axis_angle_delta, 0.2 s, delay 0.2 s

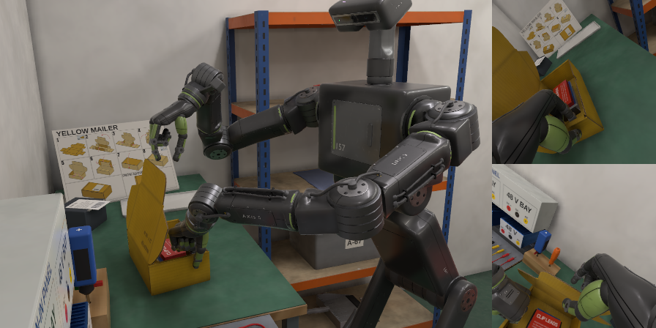R 513 -204 303, 18 15 -97, 98 -4 17, 17, tips 15 25 125, 15 69 125, 6 43 74, -10 40 66, -22 39 59. L 496 -115 60, 0 -9 -100, 0 100 -9, 0, tips 12 -36 123, 17 -53 125, 6 -46 63, -10 -43 56, -22 -41 51. Base. Camera 877 761 556, -50 -82 -27, -85 52 -3

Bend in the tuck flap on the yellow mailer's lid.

right position: 3.5 1.8 0.7; rotation: 0.27 -0.96 0.07 0.8; gripper: 1.7; thumb: 0.0 0.0 0.0; index: 0.0 0.0 0.0; ring: 0.0 0.0 0.0; little: 0.0 0.0 0.0
left position: 0.1 0.0 0.1; rotation: -0.07 -0.08 -0.99 0.3; thumb: 0.2 -3.5 -1.9; index: 0.8 4.1 -3.0; middle: 0.0 0.0 0.0; ring: 0.0 0.0 0.0; little: 0.1 0.1 0.1
base: 0.0 0.0 0.0
